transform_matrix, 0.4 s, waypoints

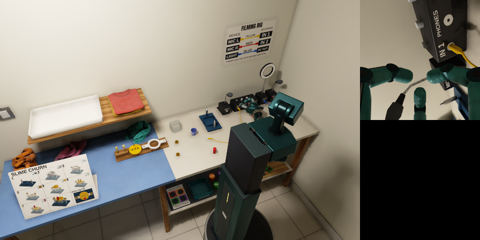R 343 654 926, -16 96 -23, -73 -27 -63, 24, tips 0 -21 137, 17 10 136, -18 10 136. Base. Camera -690 -606 2196, 27 69 -68, 92 -38 -2
matrix: 0.667 -0.729 -0.155 0.343 -0.071 -0.269 0.961 0.654 -0.742 -0.630 -0.231 0.926; gripper: 0.024; thumb: 0.000 -0.021 0.137; index: 0.017 0.010 0.136; middle: -0.018 0.010 0.136
base: 0.000 0.000 0.000

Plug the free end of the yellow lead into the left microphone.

matrix: 0.265 -0.964 -0.035 0.332 0.060 -0.019 0.998 0.660 -0.962 -0.267 0.053 0.952; middle: -0.018 0.011 0.136
